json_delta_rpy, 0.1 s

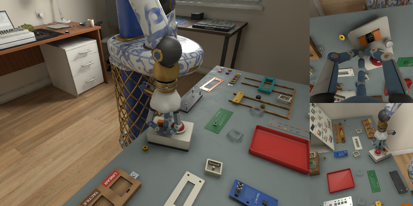R 365 -244 72, -1 0 -100, 35 94 0, 20, tips 0 -18 146, 16 8 146, -15 9 146. Base. Camera 709 -555 480, -65 52 -56, 63 78 -2

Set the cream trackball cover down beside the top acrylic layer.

{"arm": {"grip": 0.16, "thumb": {"thumb_x": 0.0, "thumb_y": -1.2, "thumb_z": 0.2}}}
